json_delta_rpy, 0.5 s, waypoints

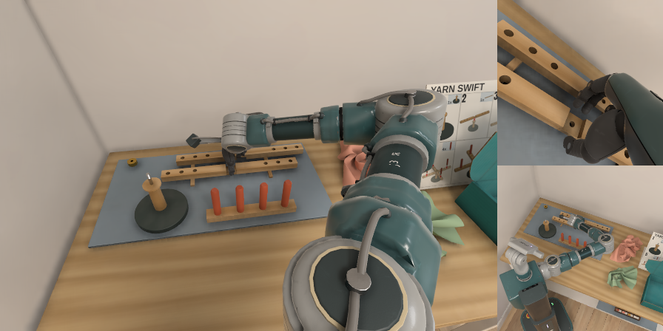R 433 -511 44, 0 0 -100, 65 -76 0, 41, tips 15 19 124, 24 75 125, 6 75 125, -10 40 66, -21 39 60. Base. Head -58 43. Camera 95 -76 559, 39 -62 -69, -85 -53 0

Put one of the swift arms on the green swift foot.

{"arm": {"position": {"x": 0.0, "y": 0.0, "z": -14.0}, "rotation": {"roll": 0.0, "pitch": -0.1, "yaw": 0.0}, "grip": 0.40, "thumb": {"thumb_x": 0.0, "thumb_y": 2.0, "thumb_z": 0.0}, "index": {"index_x": 0.0, "index_y": -3.0, "index_z": 0.0}, "middle": {"middle_x": 0.0, "middle_y": -2.4, "middle_z": -0.1}, "ring": {"ring_x": -0.1, "ring_y": 0.2, "ring_z": -0.1}, "little": {"little_x": 0.3, "little_y": -0.1, "little_z": -0.1}}, "base": {"forward": -0.2, "left": 0.0, "turn_left": 0.0}, "head": {"pan": 0.2, "tilt": -0.1}}
